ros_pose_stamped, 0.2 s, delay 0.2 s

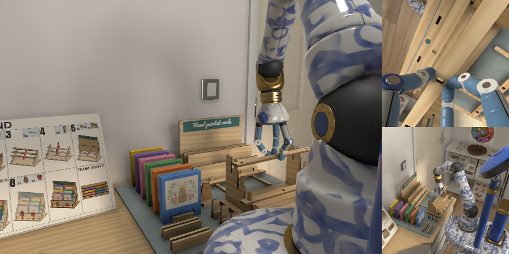R 420 -234 157, -12 -2 -99, 99 1 -12, 14, tips 0 -24 146, 6 9 143, -7 9 142. Base. Camera -114 326 382, 86 -47 -19, -48 -88 -1
pose: {position: {x: 0.4203, y: -0.2337, z: 0.1567}, orientation: {x: -0.702, y: -0.709, z: 0.050, w: 0.037}}
gripper: {position: 0.0144}
thumb: {thumb_x: 0.0000, thumb_y: -0.0240, thumb_z: 0.1465}
index: {index_x: 0.0057, index_y: 0.0089, index_z: 0.1425}
middle: {middle_x: -0.0070, middle_y: 0.0086, middle_z: 0.1419}
base: {forward: 0.0000, left: 0.0000, turn_left: 0.000}

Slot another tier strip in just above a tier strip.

pose: {position: {x: 0.4178, y: -0.2340, z: 0.1325}, orientation: {x: -0.702, y: -0.709, z: 0.051, w: 0.041}}
gripper: {position: 0.0000}
thumb: {thumb_x: 0.0000, thumb_y: -0.0082, thumb_z: 0.1394}
index: {index_x: -0.0011, index_y: -0.0008, index_z: 0.1374}
middle: {middle_x: -0.0005, middle_y: 0.0001, middle_z: 0.1371}
